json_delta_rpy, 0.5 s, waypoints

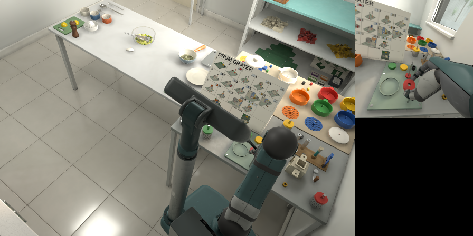R 499 194 1021, 6 42 -91, 99 -16 -1, 19, tips 15 21 124, 15 64 125, 7 45 64. Base. Camera -336 -53 2150, 45 44 -78, 77 -64 7

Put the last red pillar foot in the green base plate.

{"arm": {"position": {"x": 8.7, "y": -23.6, "z": -10.6}, "rotation": {"roll": -0.5, "pitch": -0.1, "yaw": -2.5}, "grip": 0.04, "thumb": {"thumb_x": 0.2, "thumb_y": 4.5, "thumb_z": -0.8}, "index": {"index_x": 1.0, "index_y": -4.0, "index_z": -1.0}, "middle": {"middle_x": -0.1, "middle_y": -0.4, "middle_z": 2.0}}}
